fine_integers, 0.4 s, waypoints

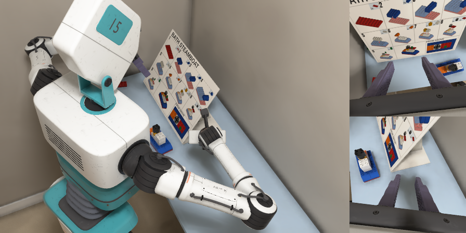R 444 -105 151, 45 46 -76, 71 -70 0, 37. L 480 260 249, 42 -19 -89, -38 -93 2, 70. Base. Camera -416 -739 1433, 50 45 -74, 69 -72 2
44395,-10471,15082,-25120,-10515,-9191,3663,47989,25978,24851,28924,-5558,7040,6981,0,0,0

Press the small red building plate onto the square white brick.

44380,-10455,15089,-25137,-10514,-9192,3663,48576,30307,20852,30499,1135,7328,6981,1,-2,0
